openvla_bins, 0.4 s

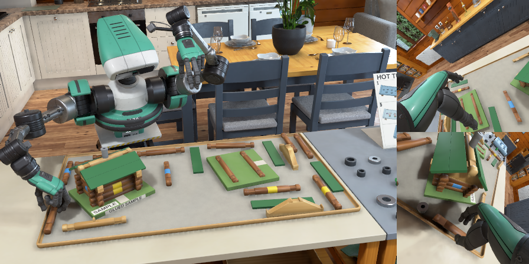R -455 234 1328, -13 91 39, 98 5 20, 31, tips 15 24 124, 24 70 125, 6 70 125, -10 40 66, -22 39 60. L -35 -172 1424, 4 91 42, -38 -38 85, 96, tips 15 12 123, 24 -105 124, 6 -106 125, -10 -40 66, -22 -39 60. Base. Camera 1627, -4 -90 -42

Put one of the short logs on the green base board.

127 129 128 127 129 133 83 128 128 128 128 128 128 128 128 128 128 128 128 128 128 128 128 128 128 128 128 128 255 128 128 128 128 128 128 128 128 128 128 128 128 128 128 128 128 128 128
